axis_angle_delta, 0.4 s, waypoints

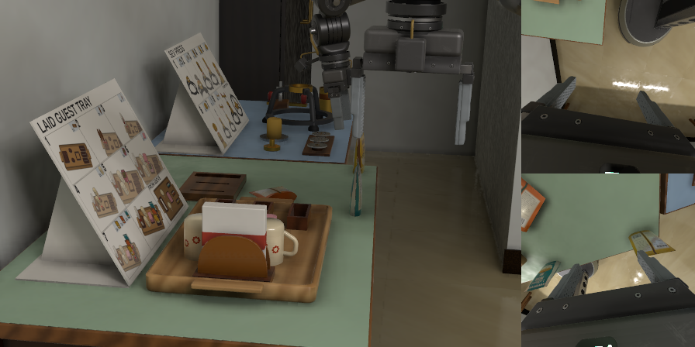R 439 -580 145, -17 3 -99, -15 -99 0, 100. L 360 320 323, 0 0 -100, -99 15 0, 110. Base. Camera 439 1334 546, 9 -96 -27, -99 -10 2

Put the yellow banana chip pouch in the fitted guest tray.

right position: -3.0 -8.3 0.4; rotation: -0.72 0.68 -0.14 0.5
left position: -0.1 0.1 0.0; rotation: -0.35 -0.93 0.10 0.1
base: 0.0 0.0 0.0
